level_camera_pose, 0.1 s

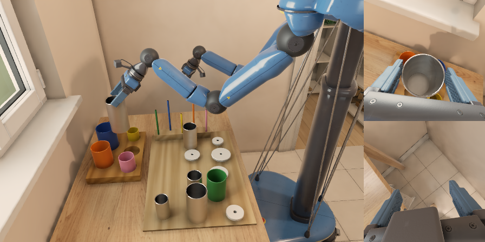R -31 703 1488, -45 87 18, 47 6 88, 94. L -306 521 982, -71 68 -18, -24 0 97, 81. Base. Camera 1587, -3 55 83, 100 5 0
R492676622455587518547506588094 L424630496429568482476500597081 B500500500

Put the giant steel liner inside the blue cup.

L413629501428568487482500598071
